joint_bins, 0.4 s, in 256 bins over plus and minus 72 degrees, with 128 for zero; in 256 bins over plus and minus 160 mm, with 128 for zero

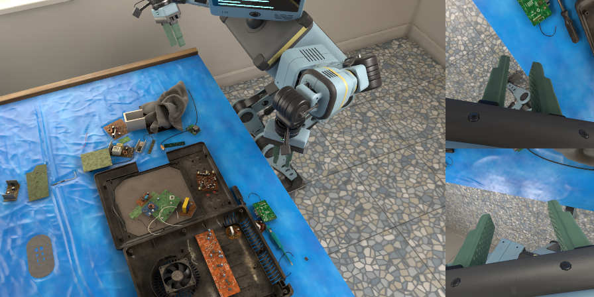R joints 155 2 -63 58 -61 101 -117, 522 74 273, -16 50 -85, 12 -85 -52, 62. L joints 49 130 -7 79 128 -98 31, 409 602 200, 1 1 -100, 69 -72 0, 24. Torso joints 156. Camera 898 1287 1188, -27 -60 -75, -92 40 1

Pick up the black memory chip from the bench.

122 125 136 122 132 119 120 145 121 123 120 117 124 135 143 55 128
